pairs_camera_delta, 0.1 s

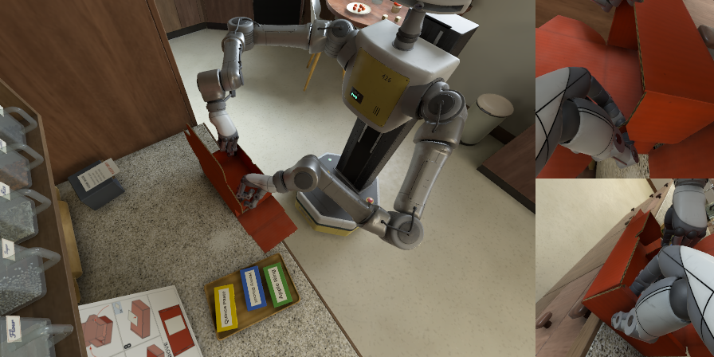R -153 -104 882, -22 66 72, 59 68 -43, 0, tips 18 46 133, 17 70 135, 7 47 73, -11 45 65. L -77 80 768, -48 77 42, 80 58 -14, 0, tips 19 -45 125, 19 -59 126, 7 -48 68, -11 -47 61. Base. Camera 1647, 0 -52 -85

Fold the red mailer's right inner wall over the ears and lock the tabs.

R: position x=+0 y=+1 z=+1 rotation rx=+0.1 ry=+0.1 rz=+0.0 thumb thumb_x=+0 thumb_y=+1 thumb_z=+0 index index_x=+0 index_y=-1 index_z=+0 middle middle_x=+0 middle_y=+1 middle_z=+0 ring ring_x=+0 ring_y=+0 ring_z=+0 | L: position x=+0 y=+2 z=+1 rotation rx=+0.1 ry=+0.0 rz=-0.1 grip=+45 thumb thumb_x=-8 thumb_y=+39 thumb_z=+12 index index_x=-4 index_y=-44 index_z=+11 middle middle_x=+0 middle_y=+1 middle_z=+6 ring ring_x=+0 ring_y=+2 ring_z=+6 | base forward=+0 left=+0 turn_left=+0.0
